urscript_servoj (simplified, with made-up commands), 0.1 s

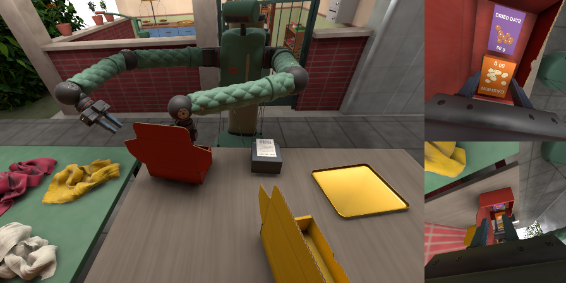R joints 105 49 -103 63 144 -83 -80, 939 -403 194, -2 71 -70, -100 -2 0, 30. L joints 97 9 -93 64 97 -91 -35, 927 -99 99, 0 0 -100, -100 0 0, 62. Torso joints 459. Base. Camera 1466 176 635, -74 -23 -63, -25 97 -6
right: servoj([1.8248, 0.8535, -1.7966, 1.0988, 2.5053, -1.4554, -1.3922])
right: rq_move(185)
left: servoj([1.6998, 0.1594, -1.6289, 1.1247, 1.6983, -1.5846, -0.6038])
left: rq_move(110)
set_torso([0.459])
set_base([0.000, 0.000, 0.0000])

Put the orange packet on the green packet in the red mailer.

right: servoj([1.8247, 0.8521, -1.7957, 1.0996, 2.5049, -1.4542, -1.3902])
left: servoj([1.6993, 0.1621, -1.6287, 1.1264, 1.6978, -1.5848, -0.6046])
left: rq_move(121)
